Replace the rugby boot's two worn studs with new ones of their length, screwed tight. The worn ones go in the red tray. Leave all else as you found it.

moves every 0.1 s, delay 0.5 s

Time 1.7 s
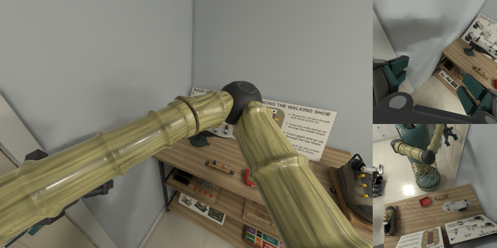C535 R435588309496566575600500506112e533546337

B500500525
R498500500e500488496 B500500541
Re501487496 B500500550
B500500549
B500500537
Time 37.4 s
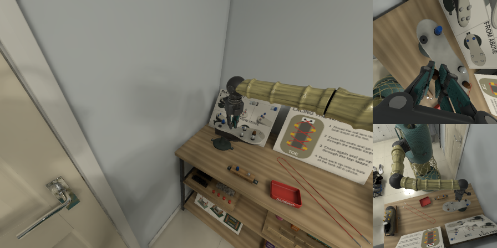C535 R565618416512598513599486507013e628550316

R531511456512513496500e529501463
R531516457512513496500e528506464
R530520459512513497500e526512466
R529523460512512497500e525516467
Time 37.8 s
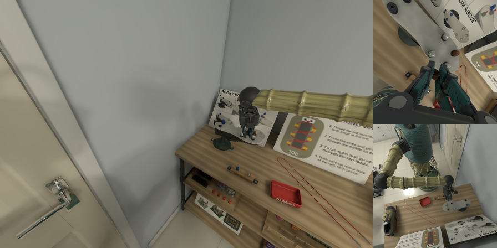C535 R579618397525594525596479482013e644544299

R529526461512511497500e523518468
R527527462512510497500e522521469
R526529462513510498500e521524468
R527530462513510498500e520527467
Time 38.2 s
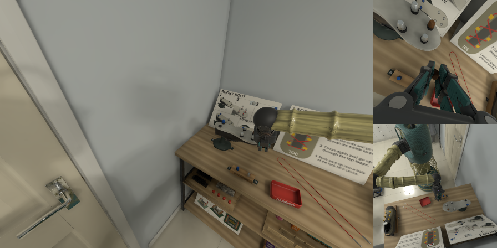C535 R593624378536586536589480460013e658545282

R527529463513509499500e518529465
R526528464513508499500e517530463
R520521471510507499500
R512514481506505499500
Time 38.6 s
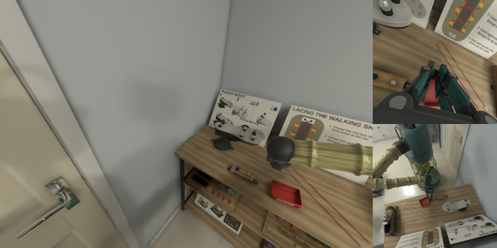C535 R605635361545577545581486443013e669553267

R505507492503502499500
R501502498
hold
hold
